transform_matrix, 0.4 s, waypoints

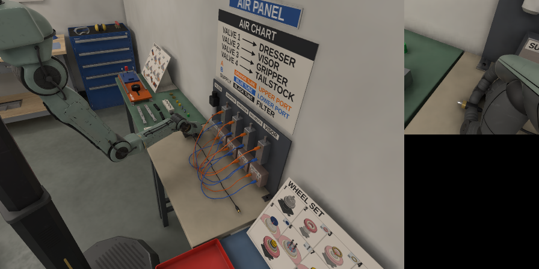R 727 21 -2, 14 37 -92, 93 -37 0, 0, tips 22 41 128, 24 68 130, 8 53 79, -13 50 70. Base. Camera -123 -789 889, 61 52 -60, 65 -76 1
matrix: 0.339 0.930 0.141 0.727 0.855 -0.367 0.367 0.021 0.393 -0.003 -0.919 -0.002; gripper: 0.000; thumb: 0.022 0.041 0.128; index: 0.024 0.068 0.130; middle: 0.008 0.053 0.079; ring: -0.013 0.050 0.070
base: 0.000 0.000 0.000

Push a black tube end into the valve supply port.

matrix: 0.447 0.873 0.193 0.727 0.799 -0.487 0.352 0.021 0.402 -0.003 -0.916 0.018; thumb: 0.023 0.045 0.126; index: 0.025 0.065 0.129; ring: -0.013 0.050 0.071
base: 0.000 0.000 -0.001
